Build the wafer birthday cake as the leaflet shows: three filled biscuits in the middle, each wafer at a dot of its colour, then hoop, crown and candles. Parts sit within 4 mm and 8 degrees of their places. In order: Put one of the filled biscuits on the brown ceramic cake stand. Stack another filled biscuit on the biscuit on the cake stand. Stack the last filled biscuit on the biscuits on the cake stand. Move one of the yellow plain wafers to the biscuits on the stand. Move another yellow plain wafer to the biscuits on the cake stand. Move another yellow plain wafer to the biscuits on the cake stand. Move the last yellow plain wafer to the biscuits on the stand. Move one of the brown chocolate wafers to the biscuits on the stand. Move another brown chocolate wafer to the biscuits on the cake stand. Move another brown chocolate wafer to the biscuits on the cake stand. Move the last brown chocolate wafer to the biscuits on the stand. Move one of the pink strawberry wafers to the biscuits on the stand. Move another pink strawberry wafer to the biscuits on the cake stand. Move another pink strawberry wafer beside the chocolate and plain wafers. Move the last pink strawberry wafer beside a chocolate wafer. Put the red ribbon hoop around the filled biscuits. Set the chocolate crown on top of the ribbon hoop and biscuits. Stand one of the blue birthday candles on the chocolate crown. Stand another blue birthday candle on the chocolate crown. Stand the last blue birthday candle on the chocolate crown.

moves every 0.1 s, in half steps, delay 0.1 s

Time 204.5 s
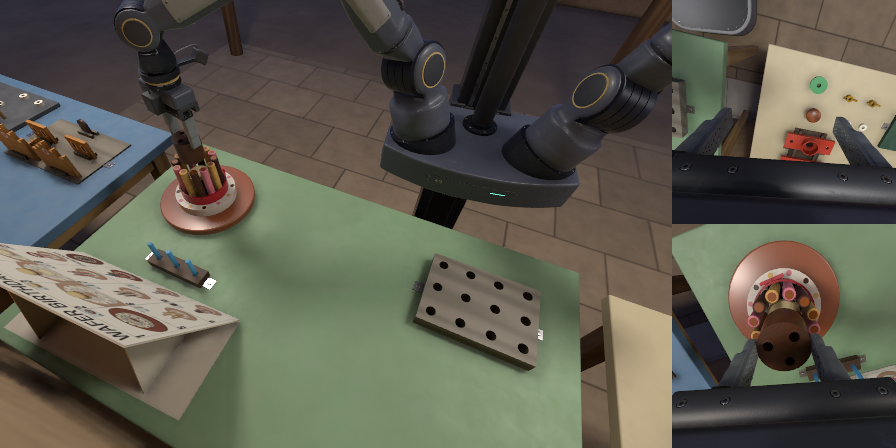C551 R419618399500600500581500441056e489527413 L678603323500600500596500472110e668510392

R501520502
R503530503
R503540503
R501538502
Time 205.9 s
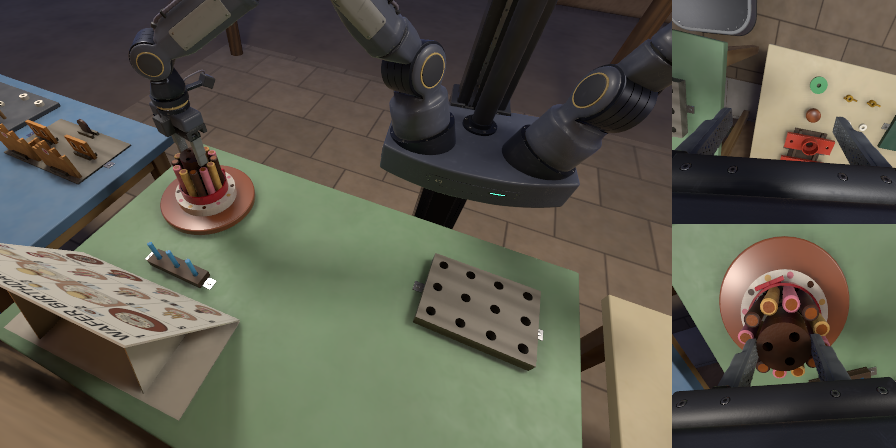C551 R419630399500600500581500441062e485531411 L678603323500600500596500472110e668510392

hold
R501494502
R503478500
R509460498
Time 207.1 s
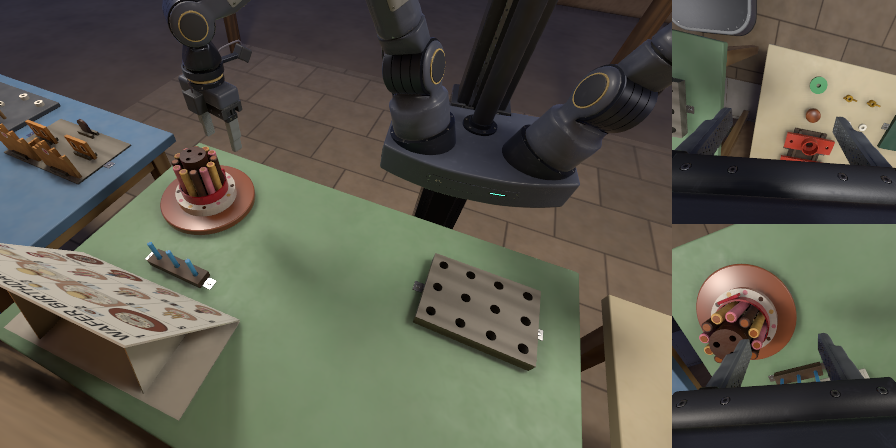C551 R445611391499600500581501441072e506514423 L678603323500600500596500472110e668510392

R591458472
R576466476
R551490484
R528510493
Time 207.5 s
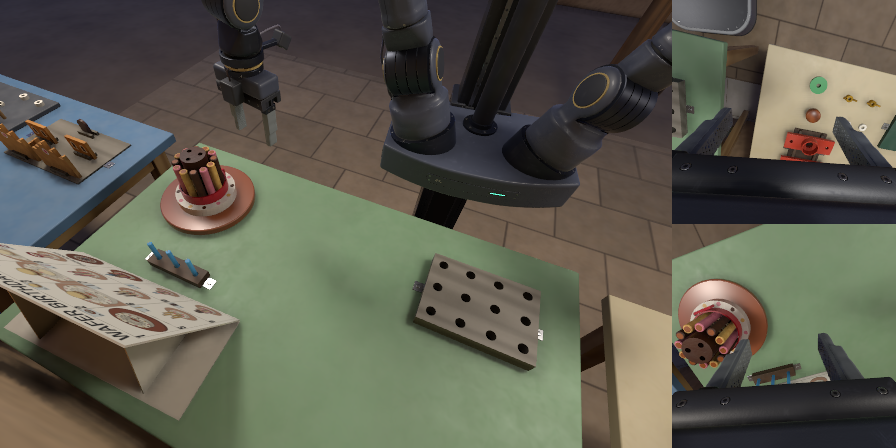C551 R464602384499600500581501441072e514510435 L678603323500600500596500472110e668510392

R510512497
hold
hold
hold
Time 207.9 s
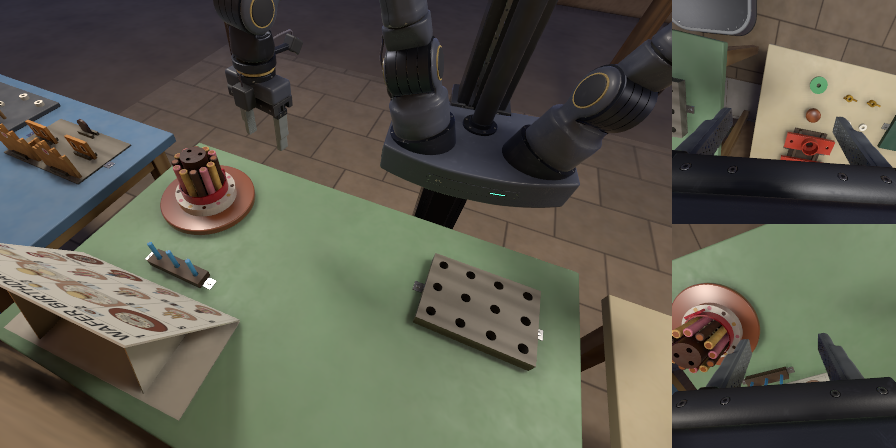C551 R467604383500600500581500441072e514510435 L678603323500600500596500472110e668510392

hold
B499493500
B497481500
B495468500
B493456500
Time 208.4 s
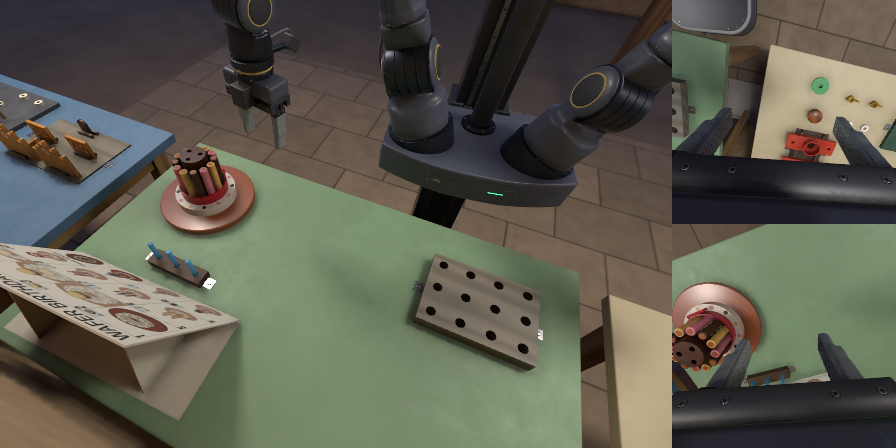C551 R465603384499600500581501441072e511510437 L676604324500600500596500472110e665510394

B491447500
B490442500
B490439500
B490438500
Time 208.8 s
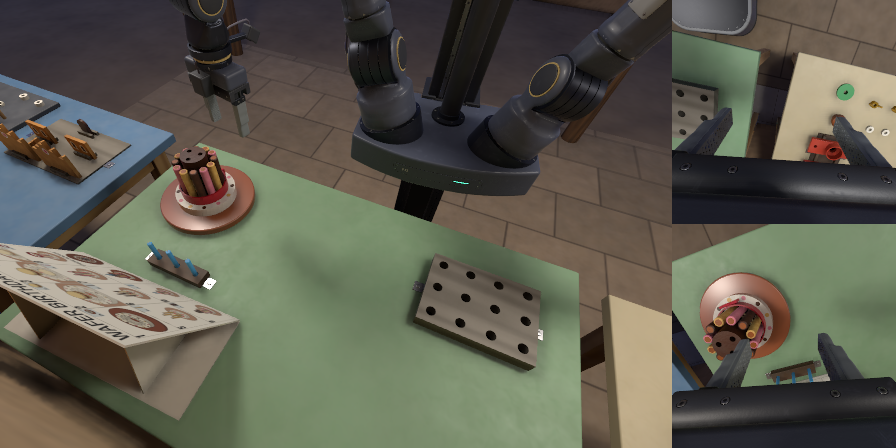C551 R444604394500600500581500441072e491510446 L656603333500600500596500472110e646510403

R500500503 B491441500
B492447500
B493455500
B494467500
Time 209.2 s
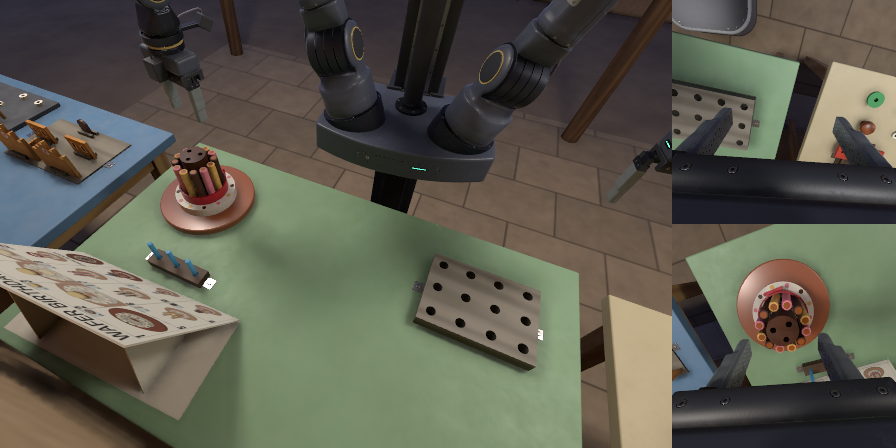C551 R421604405500600500581500441072e468510457 L632603344500600500596500472110e623510414

B496480500
hold
hold
hold
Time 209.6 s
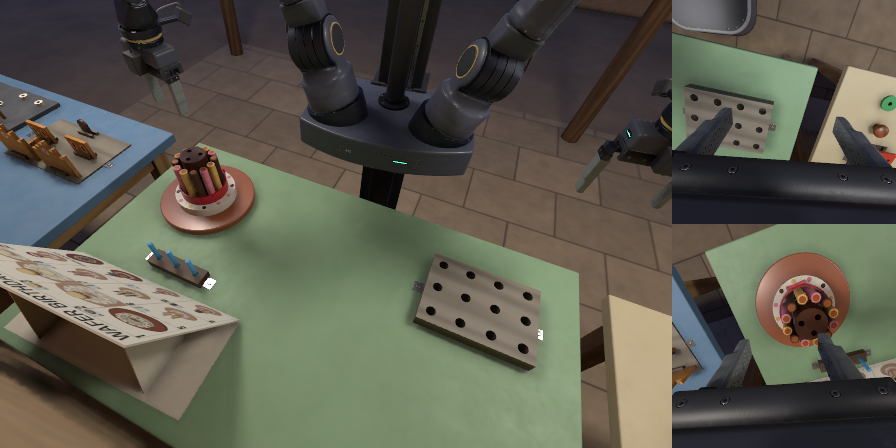C551 R412604409500600500581500441072e460510461 L624603349500600500596500472110e614510418

hold
hold
hold
hold
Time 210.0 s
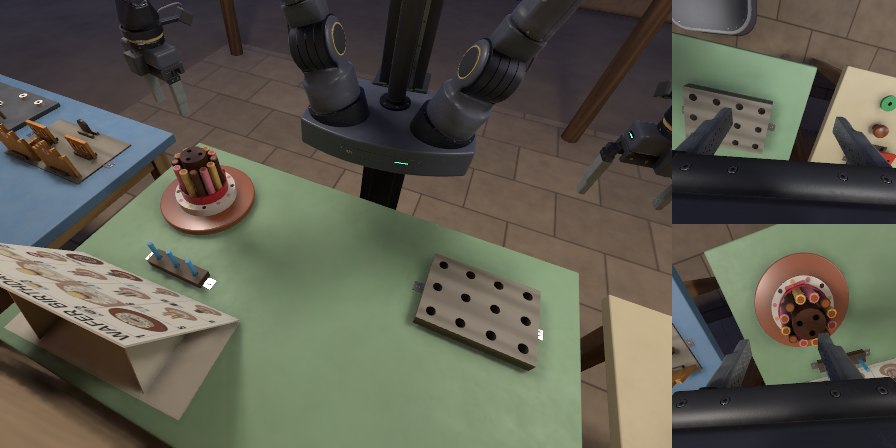C551 R413604409500600500581500441072e460510461 L624603348500600500596500472110e614510418

R500508487500500500460
R496518470500500500460
R492532447500500500460
R490542428500498500500
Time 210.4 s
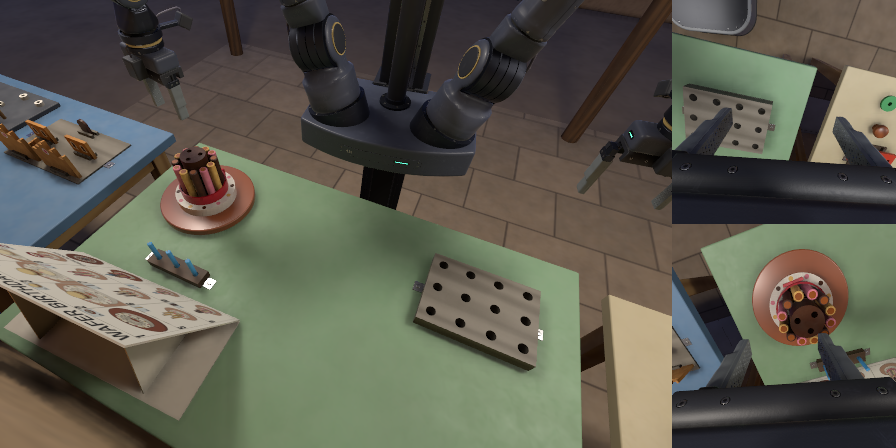C551 R412606406500600500581500441072e459510457 L624603349500600500596500472110e614510418

R488550416500498500462
R487550415
R488550416498498501500
R488548416
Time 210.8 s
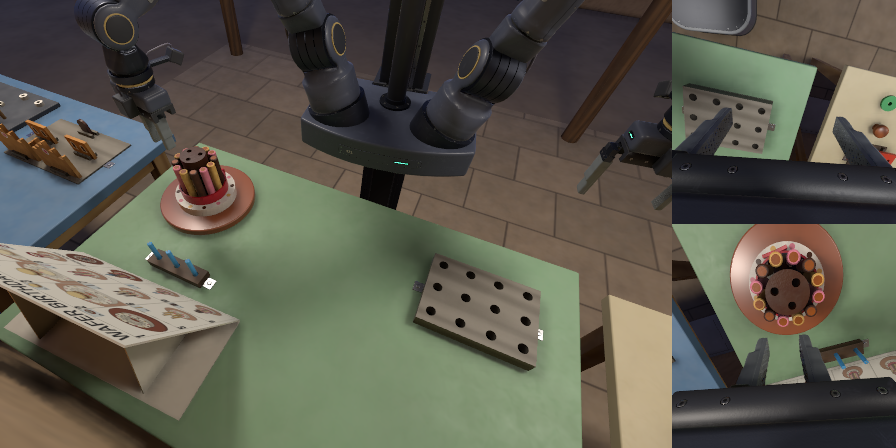C551 R410616389500600501581500442032e453515439 L624603348500600500596500472110e614510418

R488548416498498501500
R488550414497498500500
R488550416
R487550415500498500500
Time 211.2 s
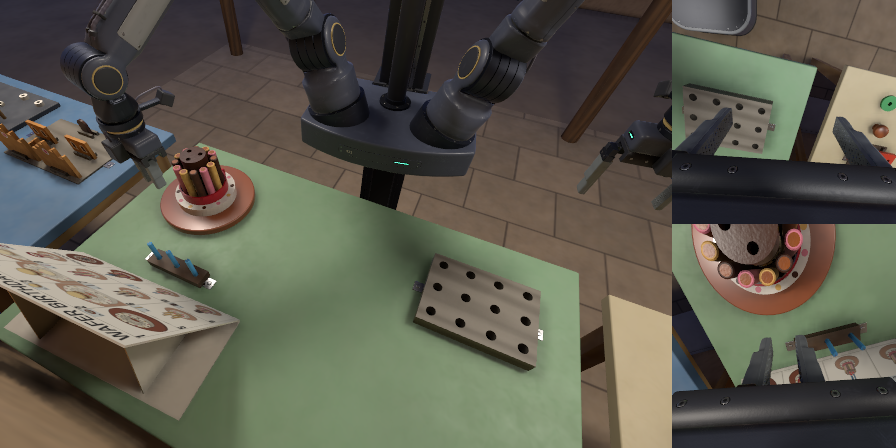C551 R408627371500600500582500443024e448524422 L624603348500600500596500472110e614510418

R488548422
R490548428
R493540454
R498532478
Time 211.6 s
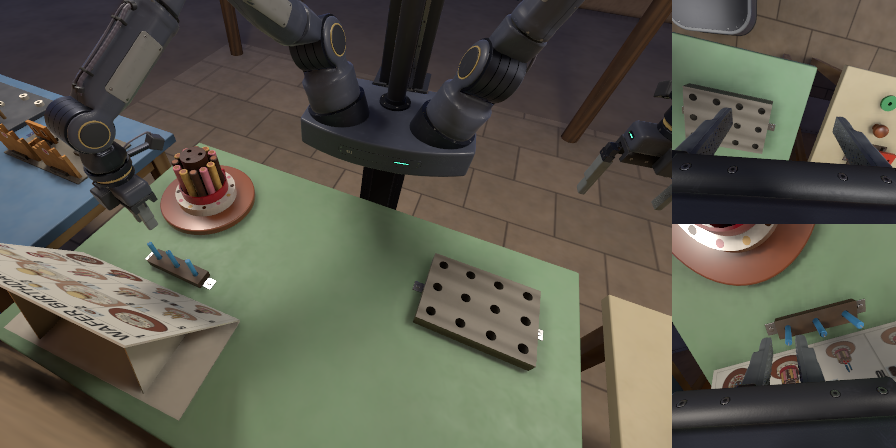C551 R405638353500600501583500444024e445538407 L624603348500600500596500472110e614510418

R499520493
hold
hold
hold
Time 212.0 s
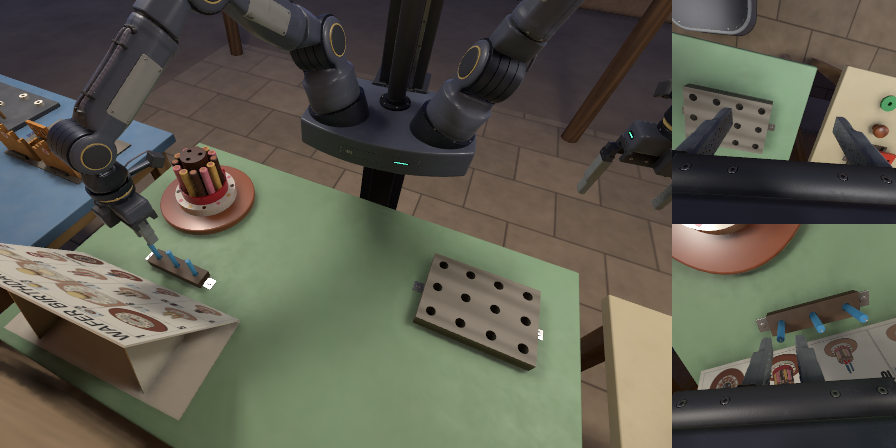C551 R405643350500600501583500444024e444542404 L624603348500600500596500472110e614510418

hold
R494508502
R491518502
R491530502
R497536503
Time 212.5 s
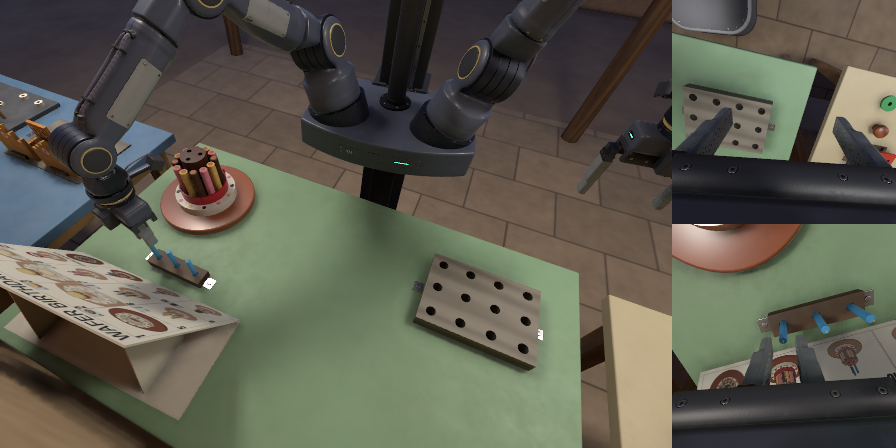C551 R404645350500600501583500444024e443544403 L624603348500600500596500472110e614510418

R501538502
R501536502
R501522502
hold
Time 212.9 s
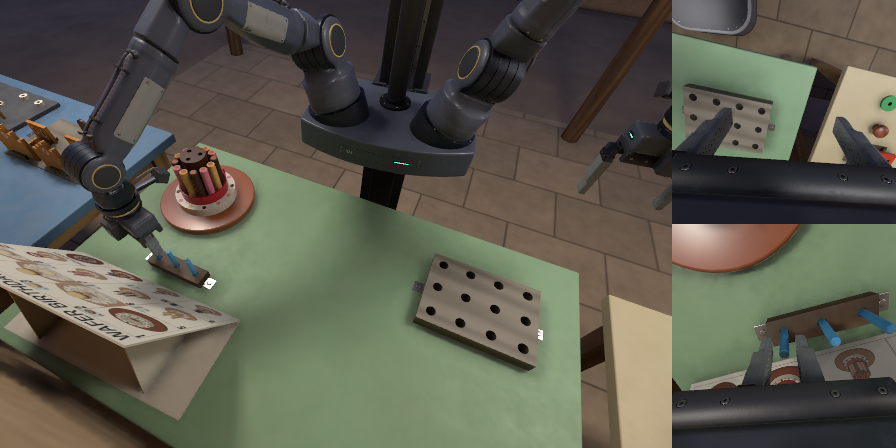C551 R404653350500600501583500444024e442548401 L624603348500600500596500472110e614510418

hold
hold
R498498501498500501484
hold
hold
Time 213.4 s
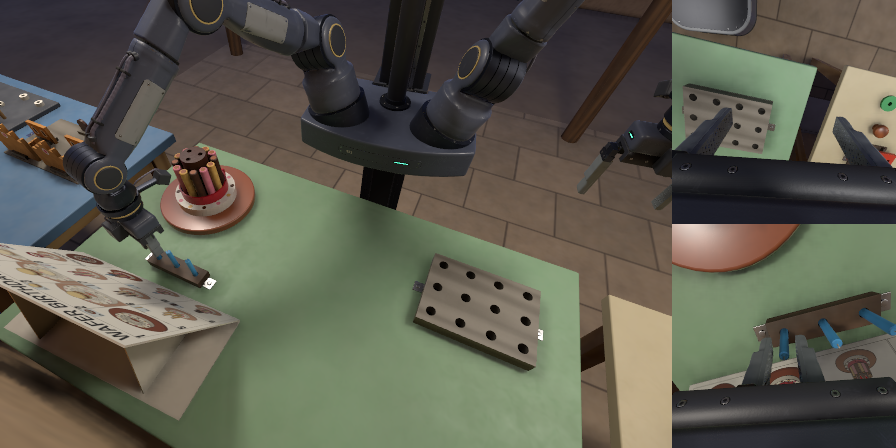C551 R403654350500600500583500444024e442549401 L624603348500600500596500472110e614510418

hold
hold
hold
R501494502
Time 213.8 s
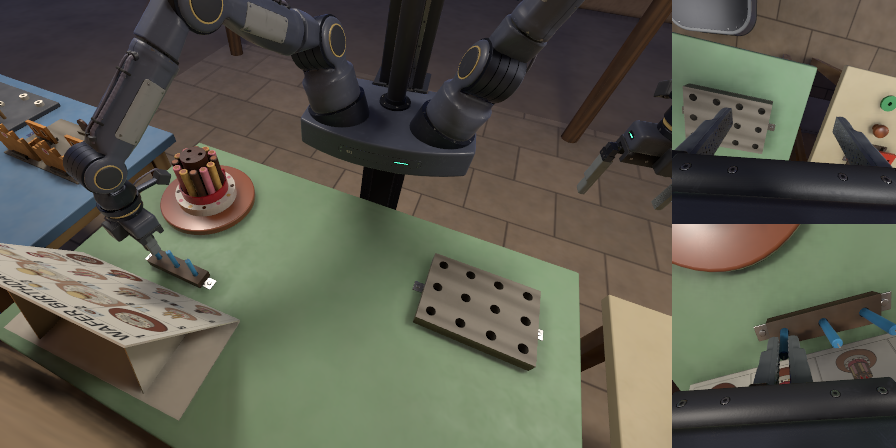C551 R403654350499600500583500444009e442548401 L624603348500600500596500472110e614510418

R501480502
R501458502
R500428503
R502404506
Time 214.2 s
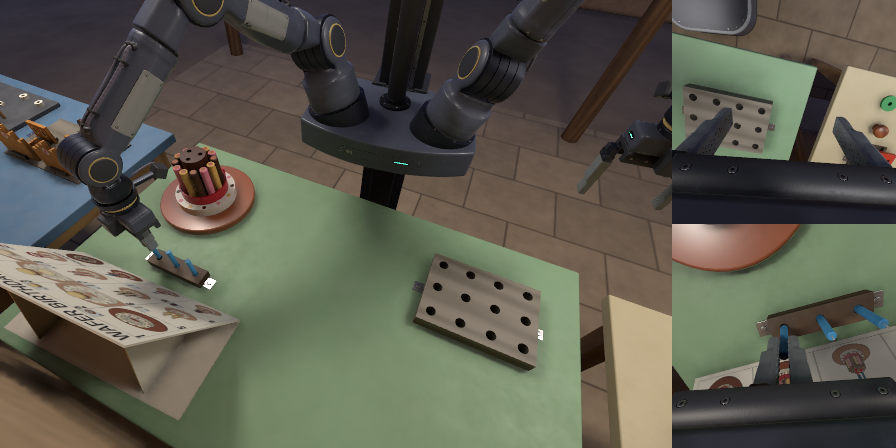C551 R403648350499600500583500444009e442546402 L624603348500600500596500472110e614510418

R506400523
R510408546
R516422573
R522442593
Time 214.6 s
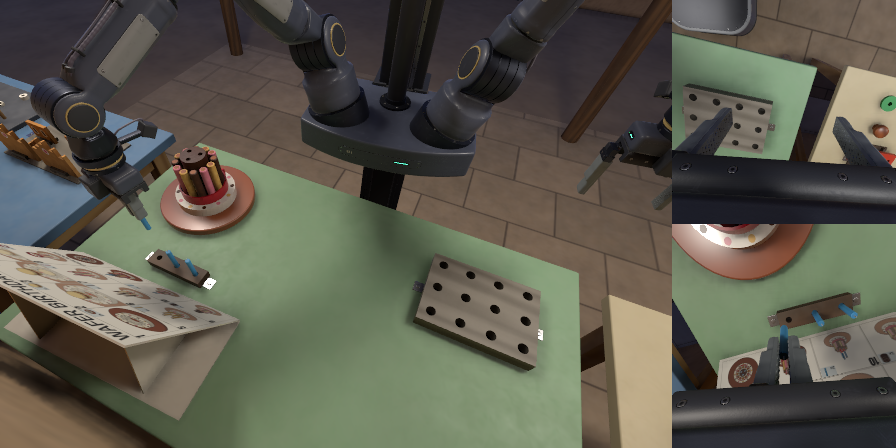C551 R405627356499600500583500444009e446534411 L624603348500600500596500472110e614510418

R524452602
R523456603
R523456603
R526456603
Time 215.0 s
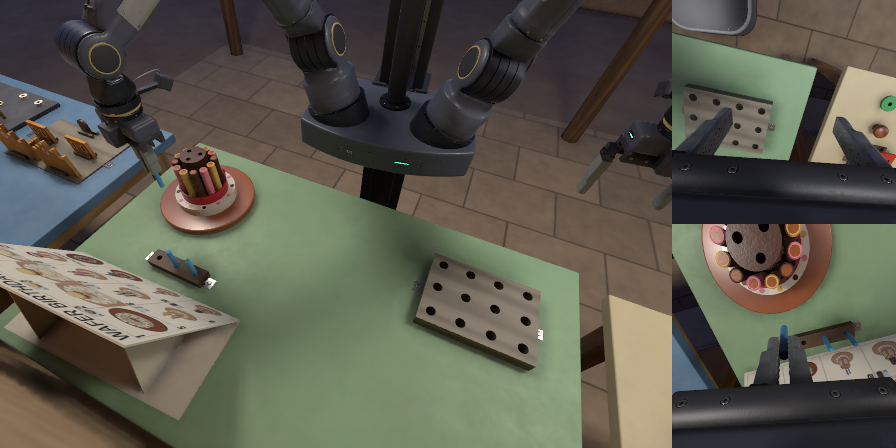C551 R409617377499600499583500444009e451520429 L624603348500600500596500472110e614510418

R524456602
R522460596
R518480576
R516504554
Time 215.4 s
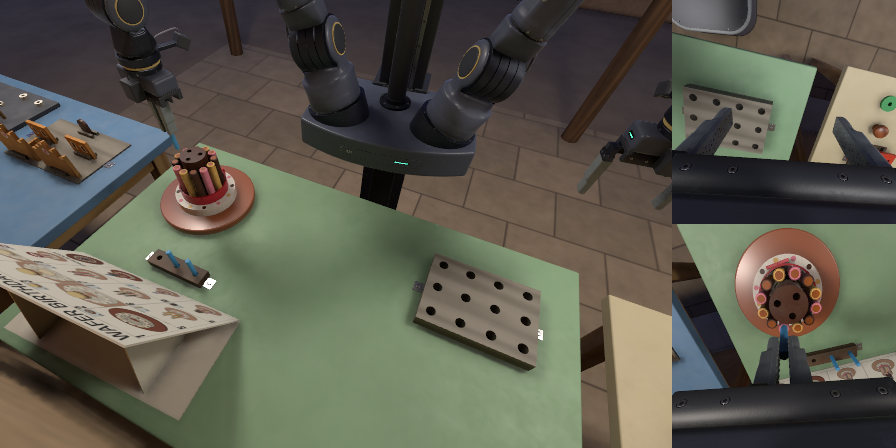C551 R414609398499600499583500444009e456512449 L624603348500600500596500472110e614510418

R510526525
R506536508
R503526500502500499500
hold
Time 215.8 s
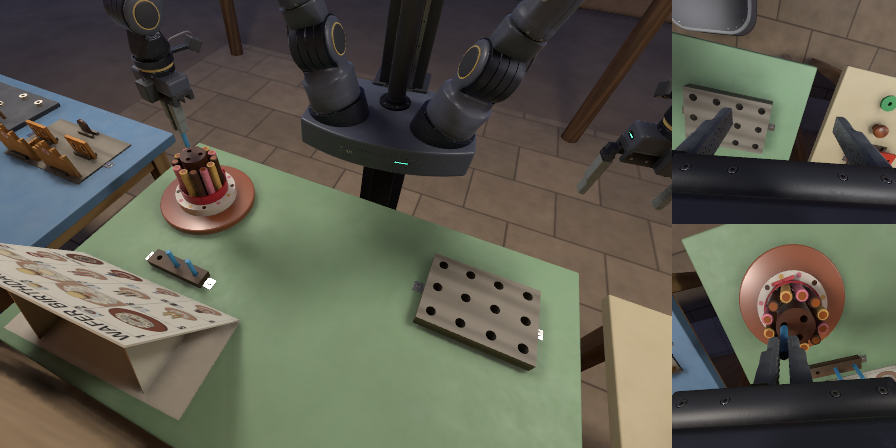C551 R416615402500600500583500444009e457511453 L624603348500600500596500472110e614510418

hold
hold
R498502501
R498504501
R500506500
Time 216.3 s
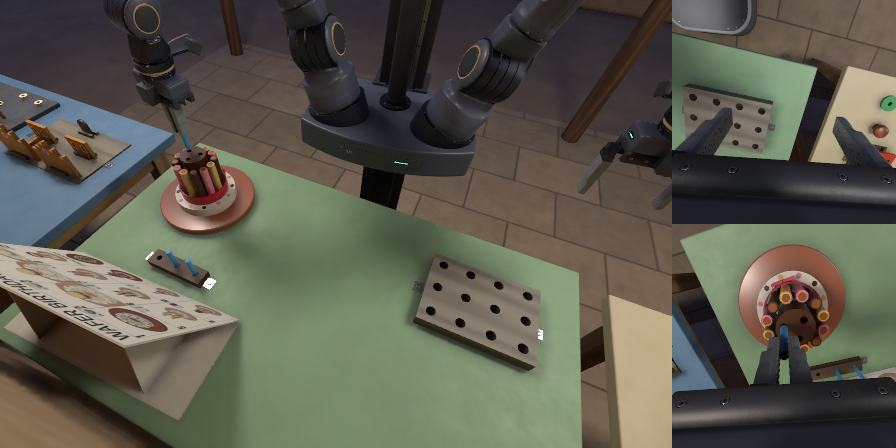C551 R416615402500600500583500444009e457511452 L624603348500600500596500472110e614510418

R501506502
R501506502
R500508503
R500512503
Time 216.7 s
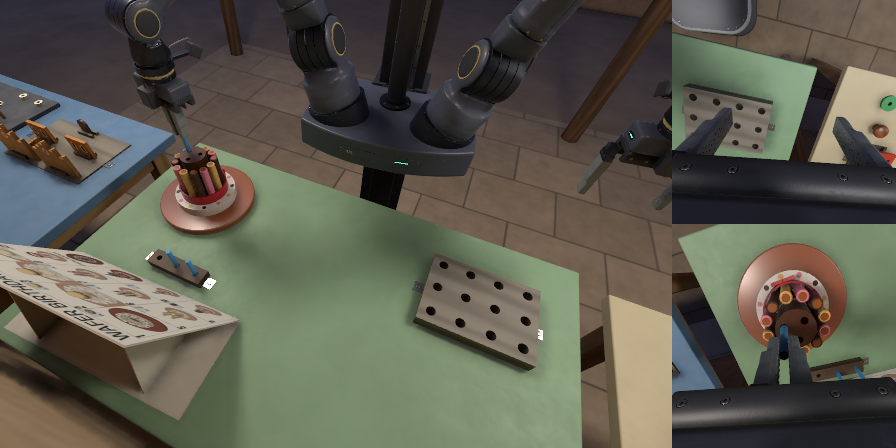C551 R416617402500600500583500444009e456511451 L624603348500600500596500472110e614510418

R500514503
R501514502
R501512502
hold
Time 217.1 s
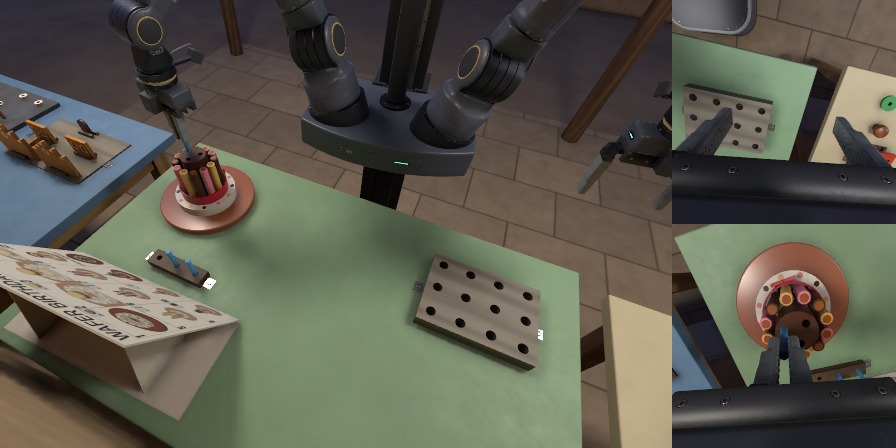C551 R416620402500600500583500444009e455512449 L624603348500600500596500472110e614510418

R500502503
hold
hold
R501498502500500500515
hold
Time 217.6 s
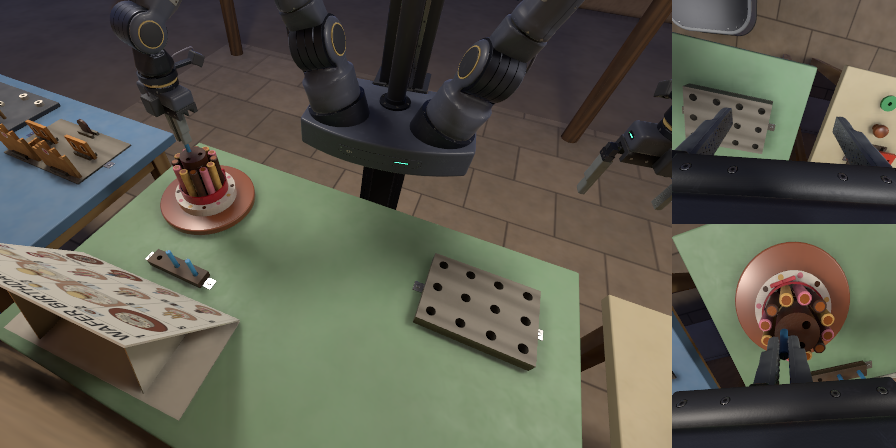C551 R416621402500600500583500444009e455512448 L624603348500600500596500472110e614510418

hold
hold
R500496503
R500480503
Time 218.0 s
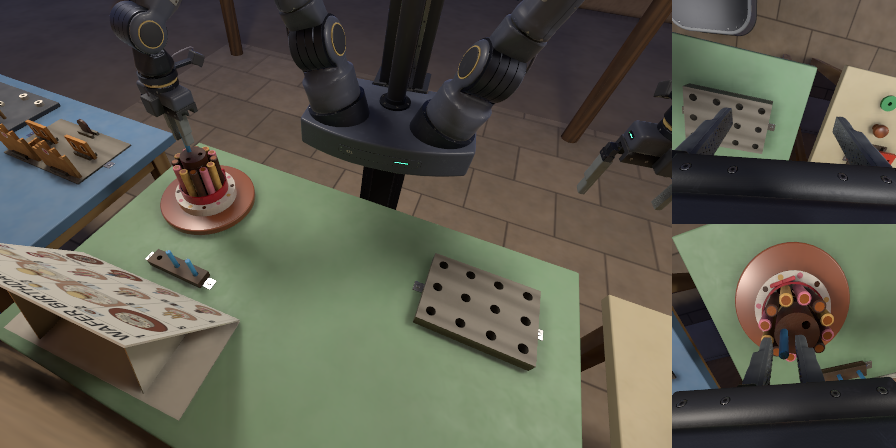C551 R416621402500600500583500444024e455512448 L624603348500600500596500472110e614510418

R500462500
R502444496
R501438486500502500500
R500462469500506500500
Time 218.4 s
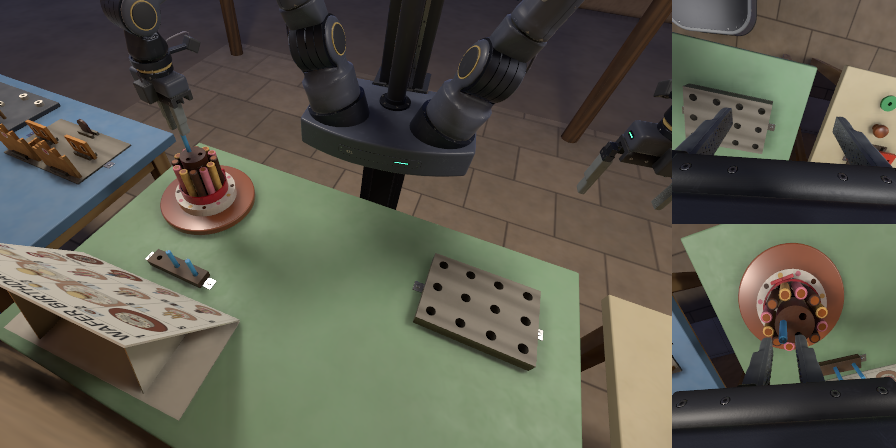C551 R416612401500600500583500444024e457511452 L624603348500600500596500472110e614510418

R499498449500512500500
R498530429500518500500
R497550417500524500500
R498558413500526500500
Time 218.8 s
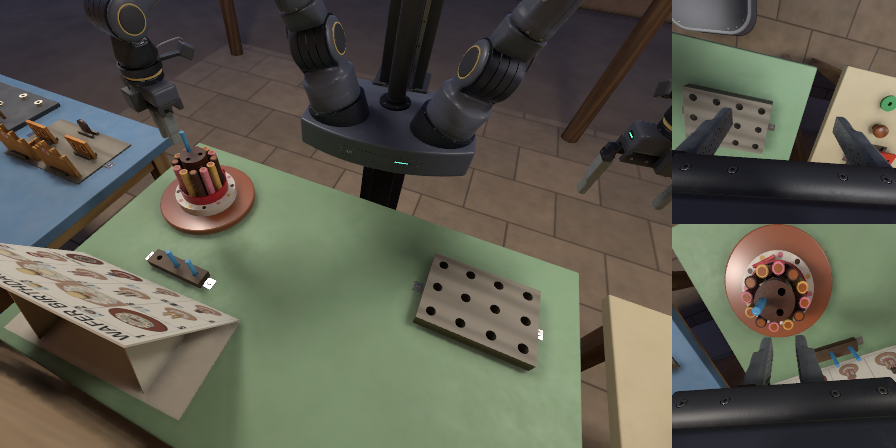C551 R416613389500600500576500435024e456512445 L624603348500600500596500472110e614510418

R498558413497526500500
R498558416497524500500
R498560413498526501500
R498558413498526501500
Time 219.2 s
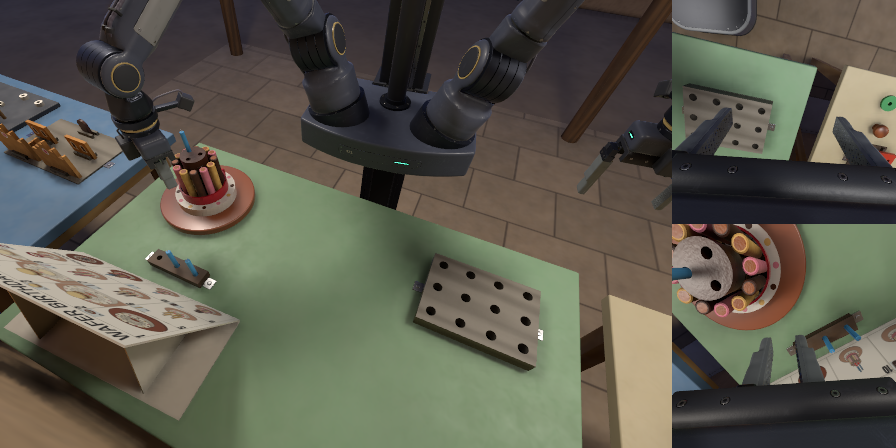C551 R415626370500600500563500422024e452520425 L624603348500600500596500472110e614510418

R498556416498526501500
R498558416500524500500
R498558422500518500500
R499564442497512500500
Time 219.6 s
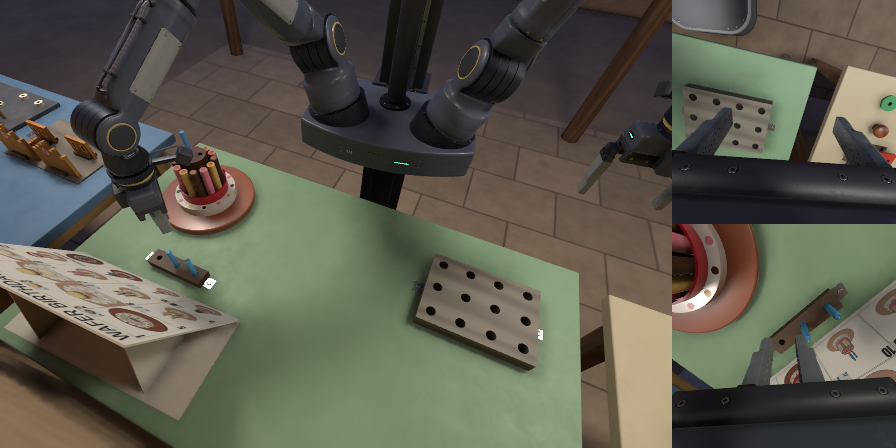C551 R415638351500600501548501412024e451533407 L624603348500600500596500472110e614510418

R497564468
R498556488
R500544497
R500524503
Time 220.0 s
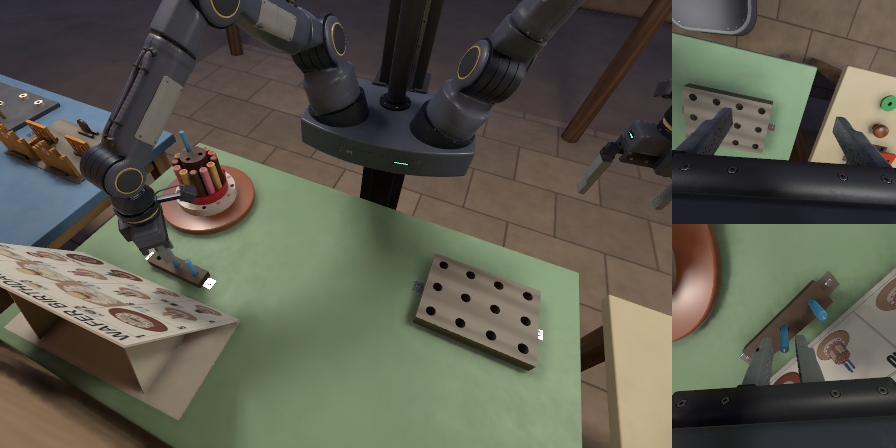C551 R415651345500600500544500410024e449545398 L624603348500600500596500472110e614510418

R500508503
hold
hold
R501498502500500500485
hold
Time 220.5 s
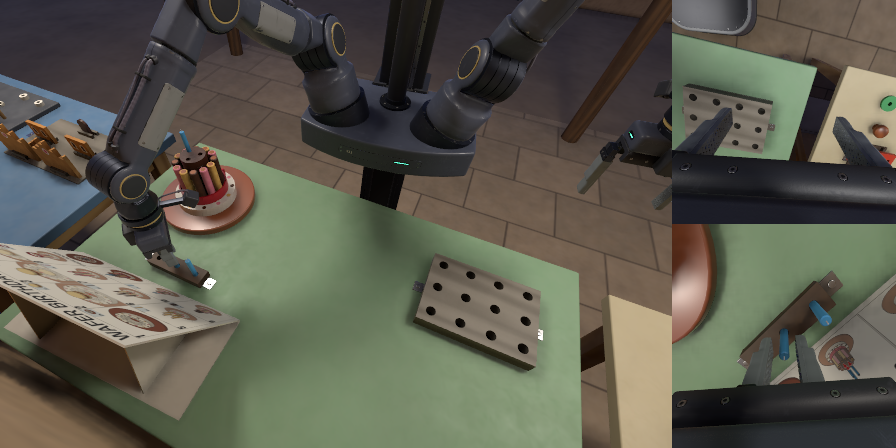C551 R415654345500600500545500410024e449547397 L624603348500600500596500472110e614510418

R500498503
hold
R500498503500500500497
hold
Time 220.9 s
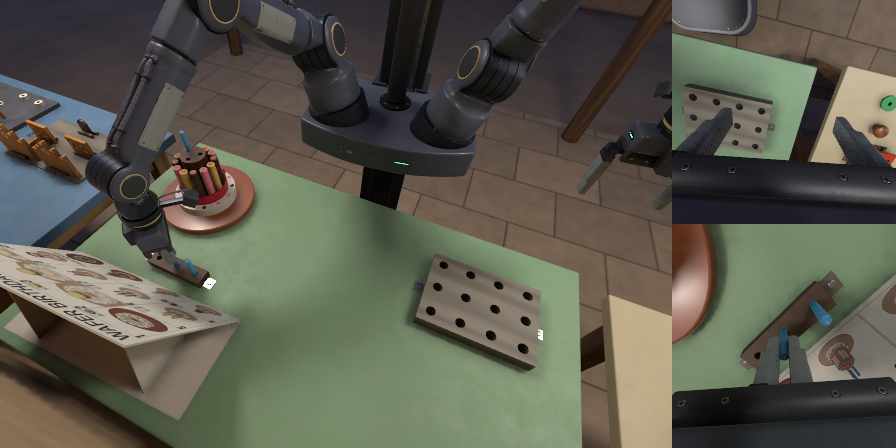C551 R415654345500600500545500410009e449546397 L624603348500600500596500472110e614510418

R500490500
R500474500
R500450503
R501430507
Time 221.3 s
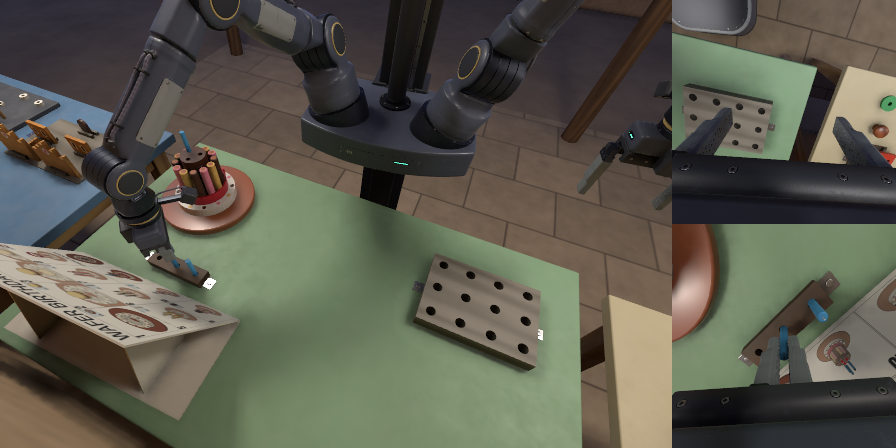C551 R415650345500600500545500410009e449545397 L624603348500600500596500472110e614510418

R502422524500494500500
R504428551500484500500
R503438573500478500500
R505442581500474500500
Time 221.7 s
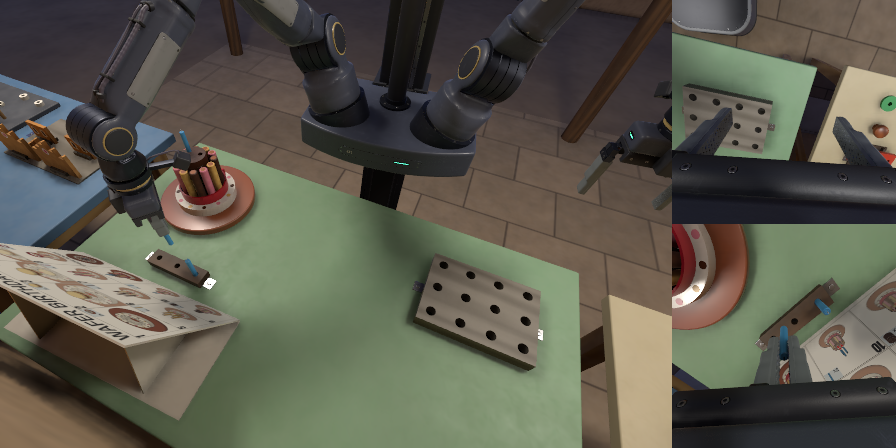C551 R415635352500600500551500414009e451535405 L624603348500600500596500472110e614510418

R506444586500470500500
R506444589503468500500
R504444590503470500500
R505444591502470499500
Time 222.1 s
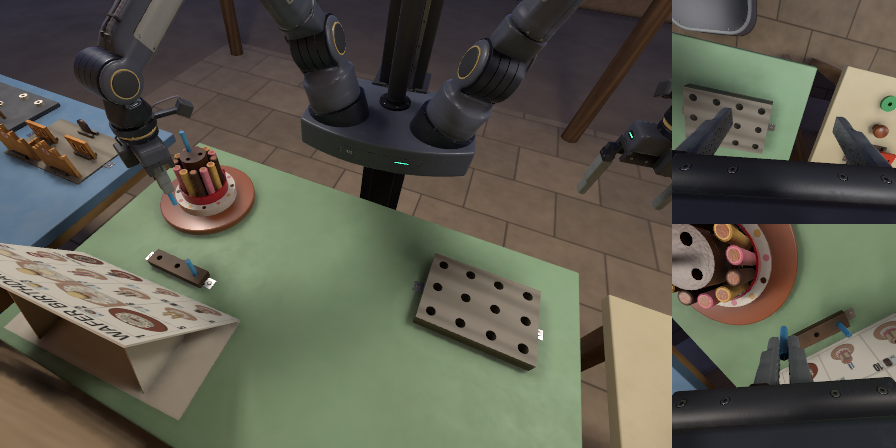C551 R416623370500600500569500427009e452522422 L624603348500600500596500472110e614510418

R506446589500472500500
R505448584500474500500
R503460573502480499500
R503482557502490499500
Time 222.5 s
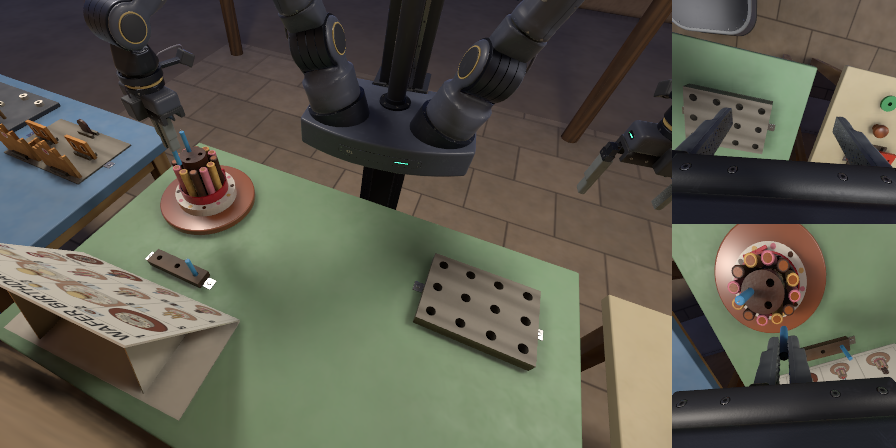C551 R417611388500600499582500442009e455513442 L624603348500600500596500472110e614510418

R502506537
R502526522
R503528510
hold
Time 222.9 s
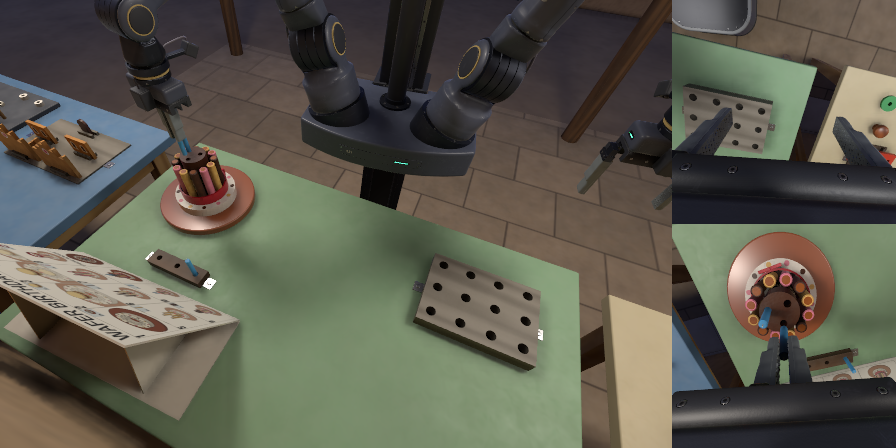C551 R417614395500600500583500445009e456512448 L624603348500600500596500472110e614510418

hold
R500498503
hold
R500502503
R501506502
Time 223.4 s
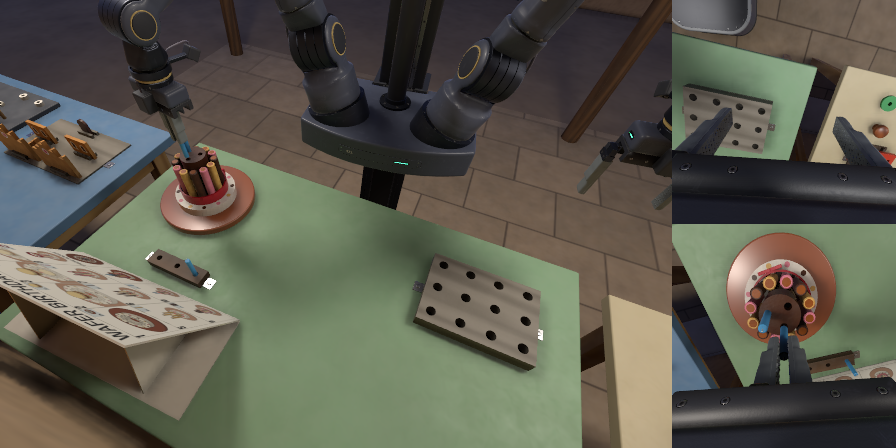C551 R417615395500600500583500445009e456512448 L624603348500600500596500472110e614510418

R501510502
R500510503
R500512503
R501512502
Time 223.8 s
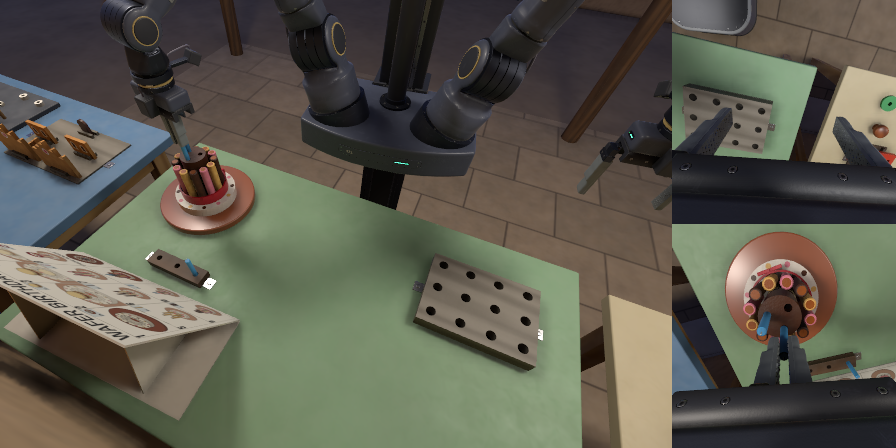C551 R417617395500600500583500444009e455512446 L624603348500600500596500472110e614510418

R501512502
R501514502
R500510503
R500504503
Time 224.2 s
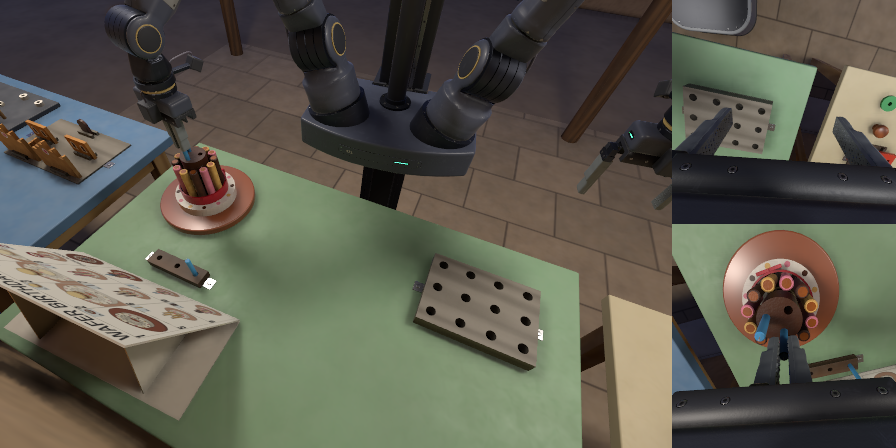C551 R417620395500600500583500444009e454513445 L624603348500600500596500472110e614510418

hold
R501500502
hold
hold
R501498502500500500515
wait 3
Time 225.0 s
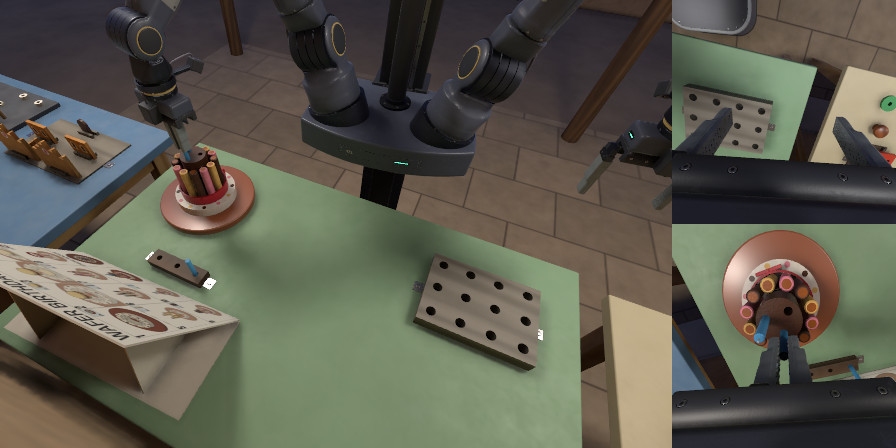C551 R417621395500600500583500444009e454513444 L624603348500600500596500472110e614510418

hold
hold
R500496503
R500480503
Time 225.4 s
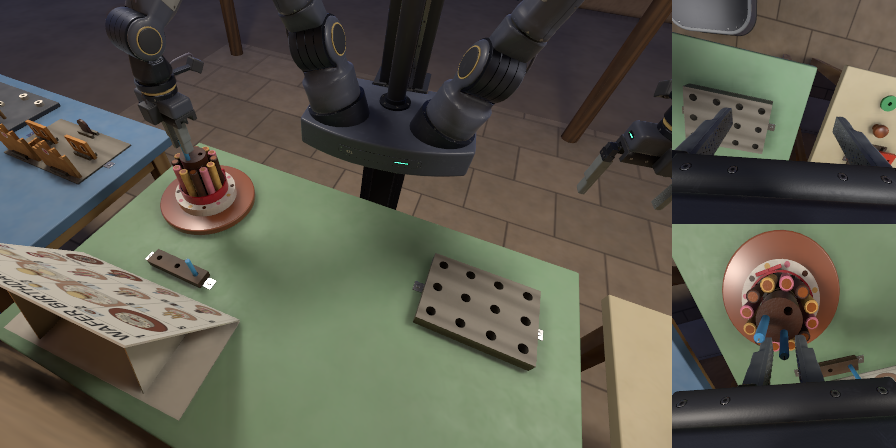C551 R417620395500600500583500444024e454513444 L624603348500600500596500472110e614510418

R501462502
R502444496
R503438487500502500500
R506462469500506500500
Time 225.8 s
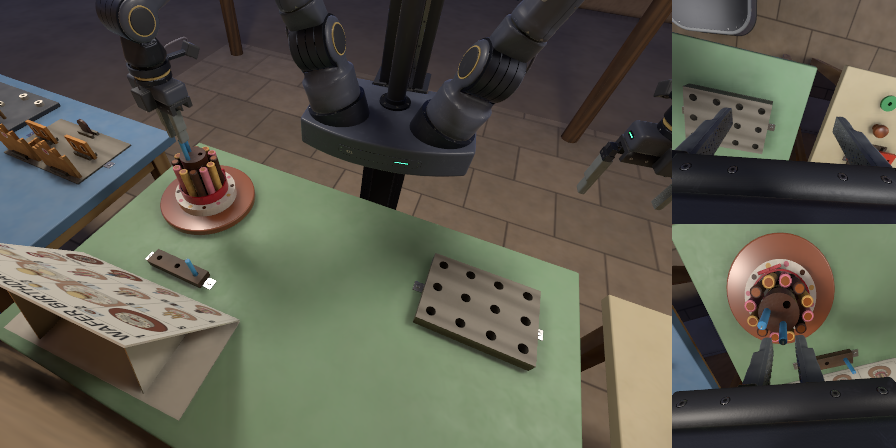C551 R417611394500600500583500444024e456512448 L624603348500600500596500472110e614510418

R508498450500510500500
R511530431500518500500
R512550420500524500500e493522413
R514558416500526500500
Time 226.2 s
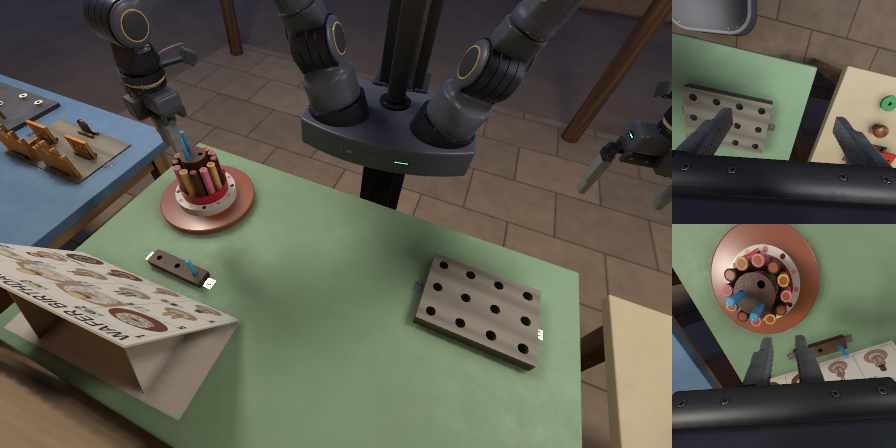C551 R420613382500600500577500436024e455513442 L624603348500600500596500472110e614510418

R515558418500524500500
R514558419498524501500
R514558416498526501500
R512556417498526501500
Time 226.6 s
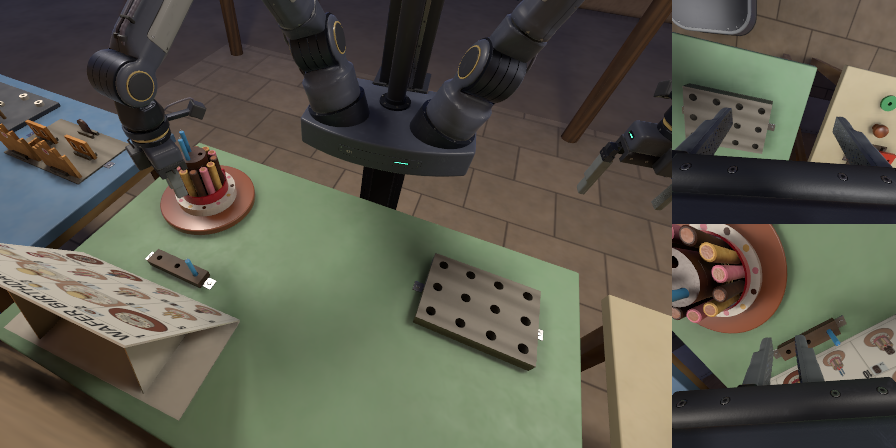C551 R422626364500600501564501423024e455521422 L624603348500600500596500472110e614510418

R512556417497526500500
R514556419497522500500
R512560423500520500500
R508564444500512500500
